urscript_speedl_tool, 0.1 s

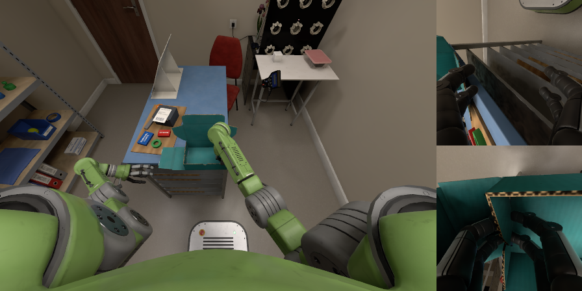R 40 716 385, 14 98 10, -99 14 1, 0, tips 18 -5 146, 18 8 145, -18 5 145, -18 -9 146. L -389 764 296, 76 64 11, -63 77 -10, 100, tips 19 58 146, 18 -58 147, -18 -58 147, -18 58 147. Base. Head 0 57. Camera 1575, 0 84 54, 100 0 0

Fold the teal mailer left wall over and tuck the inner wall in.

speedl(in_tool([0.000, 0.000, 0.000, 0.00, 0.00, 0.00]), a=5) # right
rq_move(255) # right
set_thumb([0.000, 0.000, 0.000]) # right
set_index([0.000, 0.000, 0.000]) # right
set_middle([0.000, 0.000, 0.000]) # right
set_ring([0.000, 0.000, 0.000]) # right
speedl(in_tool([-0.004, 0.038, 0.041, 0.00, 0.00, 0.00]), a=5) # left
rq_move(52) # left
set_thumb([0.000, 0.000, 0.000]) # left
set_index([0.000, 0.000, 0.000]) # left
set_middle([0.000, 0.000, 0.000]) # left
set_ring([0.000, 0.000, 0.000]) # left
set_base([0.000, 0.000, 0.00])
set_head([0.00, 0.00])
